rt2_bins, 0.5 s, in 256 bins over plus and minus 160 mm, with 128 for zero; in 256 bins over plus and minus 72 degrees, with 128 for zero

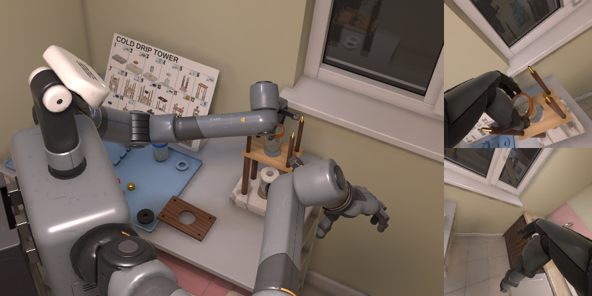R 542 -224 1338, 0 0 -100, 100 0 0, 96, tips 17 -13 122, 29 106 123, 6 107 125, -18 107 121. L 661 277 1113, 0 -1 -100, -69 -73 1, 53, tips 17 -11 124, 27 -80 125, 6 -80 125, -13 -42 56. Base. Camera -14 -780 2315, 30 62 -72, 91 -40 3

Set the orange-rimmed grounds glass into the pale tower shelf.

0 128 128 128 128 128 128 0 128 128 128 128 128 128 128 128 128 128 128 128 132 130 120 128 128 129 154 128 128 128 128 128 128 128 128 128 128 128 128 128 128 128
